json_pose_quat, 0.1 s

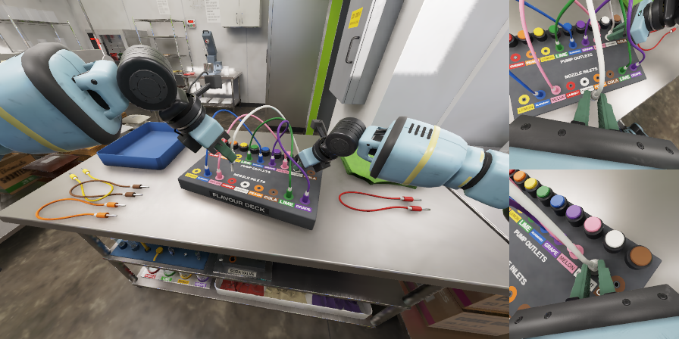R 687 -156 940, 54 28 -80, 47 -88 1, 14. L 557 63 1069, 35 -43 -83, -78 -62 -1, 14. Base. Head 0 37. Camera 211 0 1285, 80 0 -60, 0 -100 0
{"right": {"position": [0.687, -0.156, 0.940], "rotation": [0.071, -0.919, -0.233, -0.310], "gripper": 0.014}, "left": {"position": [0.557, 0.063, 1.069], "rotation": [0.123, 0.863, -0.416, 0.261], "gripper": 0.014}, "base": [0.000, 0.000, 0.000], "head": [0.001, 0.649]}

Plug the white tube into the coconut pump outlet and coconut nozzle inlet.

{"right": {"position": [0.686, -0.155, 0.915], "rotation": [0.068, -0.926, -0.235, -0.286], "gripper": 0.000}, "left": {"position": [0.559, 0.063, 1.070], "rotation": [0.123, 0.862, -0.416, 0.261], "gripper": 0.001}, "head": [-0.002, 0.649]}
